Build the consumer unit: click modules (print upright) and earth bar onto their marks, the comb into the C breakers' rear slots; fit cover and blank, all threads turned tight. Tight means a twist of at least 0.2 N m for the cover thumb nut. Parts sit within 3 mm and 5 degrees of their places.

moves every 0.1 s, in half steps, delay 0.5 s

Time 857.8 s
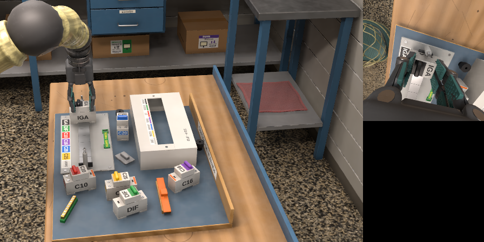C534 R430740633501600500599499516044e428628526

hold
hold
R500500500500500500500
hold
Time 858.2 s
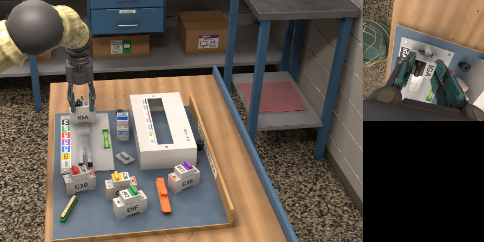C534 R430740633501600500599499516044e427627526

hold
hold
R500498500
hold
hold
hold
R500500500500500500512
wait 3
R498498499
R498490499
R499478498
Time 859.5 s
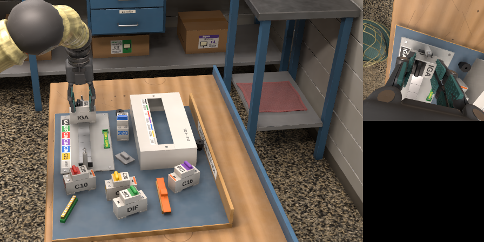C534 R430740633501600500599499516052e427627526

R502462492500504500500
R505454483500514500509
R516466461500532500500e492476458
R527486437500550500500e494480444
